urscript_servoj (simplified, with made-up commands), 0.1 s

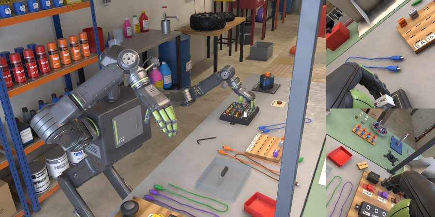R joints 136 38 -84 97 -81 101 -120, 420 -142 1185, 0 0 -100, 100 0 0, 96, tips 15 -12 123, 21 106 124, 4 106 125, -13 107 122, -28 104 102. L joints -19 66 56 106 69 -90 6, 356 567 920, 3 0 -100, -97 -23 -3, 10, tips 15 -33 124, 24 -58 126, 6 -59 125, -10 -42 56, -22 -41 51. Torso joints 289. Base. Camera 1031 -797 1676, -61 67 -44, 76 65 -5
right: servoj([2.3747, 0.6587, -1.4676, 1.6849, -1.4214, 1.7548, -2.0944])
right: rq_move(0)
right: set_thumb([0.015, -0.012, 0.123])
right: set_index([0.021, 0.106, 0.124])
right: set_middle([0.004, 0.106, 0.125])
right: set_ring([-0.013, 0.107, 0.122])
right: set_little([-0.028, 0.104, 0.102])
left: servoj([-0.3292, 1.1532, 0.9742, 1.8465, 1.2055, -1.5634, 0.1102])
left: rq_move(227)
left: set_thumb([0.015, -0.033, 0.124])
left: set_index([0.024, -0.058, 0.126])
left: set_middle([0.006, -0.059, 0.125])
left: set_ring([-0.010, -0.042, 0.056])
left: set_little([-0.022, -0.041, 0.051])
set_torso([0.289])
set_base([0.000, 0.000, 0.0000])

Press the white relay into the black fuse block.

left: servoj([-0.3319, 1.1420, 0.9736, 1.8534, 1.1941, -1.5583, 0.1160])
left: rq_move(255)
left: set_thumb([0.018, -0.057, 0.115])
left: set_index([0.021, -0.044, 0.121])
left: set_middle([0.005, -0.049, 0.120])
left: set_little([-0.021, -0.041, 0.052])
set_base([0.000, 0.000, -0.0001])
